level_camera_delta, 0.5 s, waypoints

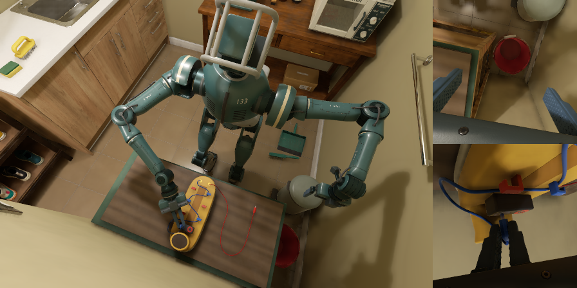R -122 927 81, 31 50 -81, 93 0 36, 11. L 455 845 168, 0 100 0, 94 0 -35, 110. Base. Camera 1040, 3 90 44, 100 -3 0

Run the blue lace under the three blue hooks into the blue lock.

R500510500500500499489 L499499500500501500500 B500500500
